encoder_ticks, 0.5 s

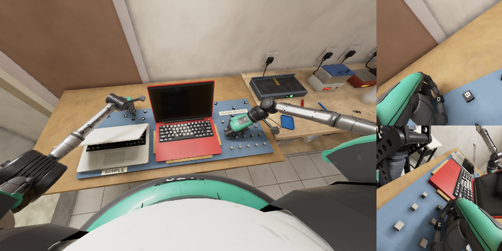R joints 44 64 -78 86 115 -53 -96, 360 -281 862, 1 -1 -100, -8 100 -1, 17, tips 17 24 107, 17 68 108, 6 43 74, -10 40 66, -21 39 59. L joints 35 31 -47 68 19 -50 47, 583 256 861, 1 0 -100, -98 -20 -1, 9, tips 18 -30 106, 18 -64 107, 6 -43 73, -10 -40 65, -21 -39 58. Torso joints 419. Base. Head -7 58. Camera 72 -8 1464, 53 -6 -85, -11 -99 0
2544,2781,1159,3025,3359,1444,958,17,17,24,107,17,68,108,6,43,74,-10,40,66,-21,39,59,2443,2404,1514,2820,2266,1484,2579,9,18,-30,106,18,-64,107,6,-43,73,-10,-40,65,-21,-39,58,419,0,0,2048,1974,2703

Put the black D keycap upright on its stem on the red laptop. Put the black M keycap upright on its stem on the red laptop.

2543,2781,1159,3025,3359,1445,958,11,17,27,105,17,64,107,6,43,73,-10,40,65,-21,39,58,2442,2405,1514,2821,2265,1484,2580,9,17,-30,107,17,-64,107,6,-43,75,-10,-40,66,-21,-39,59,419,0,0,2048,1975,2702
